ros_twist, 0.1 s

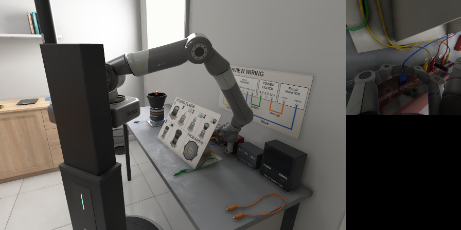R 460 -417 38, 34 41 -85, 54 65 53, 0, tips 0 -14 158, 30 126 156, 0 8 160, -30 125 157. Base. Camera -582 -602 579, 85 40 -33, 43 -90 1

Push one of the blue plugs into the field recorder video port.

twist: {linear: {x: 0.000, y: 0.000, z: 0.000}, angular: {x: 0.00, y: 0.00, z: 0.00}}
gripper: {position: 0.000}
thumb: {thumb_x: 0.000, thumb_y: 0.000, thumb_z: 0.000}
index: {index_x: 0.000, index_y: 0.000, index_z: 0.000}
middle: {middle_x: 0.000, middle_y: 0.000, middle_z: 0.000}
ring: {ring_x: 0.000, ring_y: 0.000, ring_z: 0.000}
cmd_vel: {linear: {x: 0.000, y: 0.000}, angular: {z: 0.00}}
